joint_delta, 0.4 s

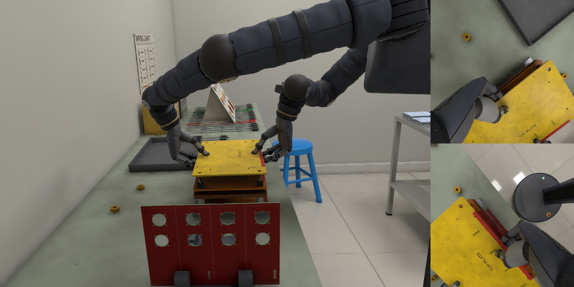R joints 43 6 -82 108 26 -99 -131, 403 97 116, 69 45 -57, -38 -44 -81, 0, tips 16 37 123, 21 55 126, 3 51 124, -11 49 122, -28 48 109. L joints 76 29 -99 54 113 -79 45, 545 171 117, -74 -47 -49, -50 -12 86, 0, tips 15 -40 124, 21 -54 125, 5 -52 125, -13 -51 121, -28 -54 110. Torso joints 764. Base. Camera 17 994 448, 49 -82 -29, -87 -49 -5

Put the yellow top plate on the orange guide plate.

R496496494483501507498499t503540477i497472486m501491495r501491495l500500500 L494504494515481524511500t501461477i497530484m500505497r501505497l503506498
